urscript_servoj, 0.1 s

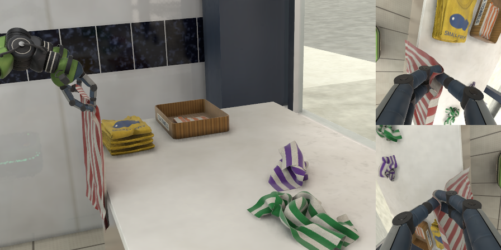R joints -26 -21 128 -40 -50 -138, 461 -133 297, 47 -4 -88, -88 9 -47, 0, tips 0 -5 146, 12 3 146, -12 6 147. L joints -27 -22 128 -43 -52 -135, 455 137 296, 46 6 -88, 87 13 47, 0, tips 0 3 145, 12 -4 146, -12 -4 148. Torso joints 840. Base. Camera 315 -1480 644, 29 91 -30, 94 -32 -5
servoj([-0.4522, -0.3678, 2.2286, -0.6951, -0.8651, -2.4117]) # right
rq_move(255) # right
set_thumb([0.000, -0.005, 0.146]) # right
set_index([0.012, 0.003, 0.146]) # right
set_middle([-0.012, 0.006, 0.147]) # right
servoj([-0.4739, -0.3782, 2.2363, -0.7486, -0.9058, -2.3532]) # left
rq_move(255) # left
set_thumb([0.000, 0.003, 0.145]) # left
set_index([0.012, -0.004, 0.146]) # left
set_middle([-0.012, -0.004, 0.148]) # left
set_torso([0.840])
set_base([0.000, 0.000, 0.0000])

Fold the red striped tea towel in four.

servoj([-0.3897, -0.2993, 2.1841, -0.5860, -0.8722, -2.4984]) # right
set_thumb([0.000, 0.020, 0.130]) # right
set_index([0.012, -0.016, 0.136]) # right
set_middle([-0.012, -0.015, 0.136]) # right
servoj([-0.4061, -0.3151, 2.1918, -0.6491, -0.8948, -2.4329]) # left
set_thumb([0.000, -0.022, 0.130]) # left
set_index([0.012, 0.014, 0.137]) # left
set_middle([-0.012, 0.018, 0.136]) # left
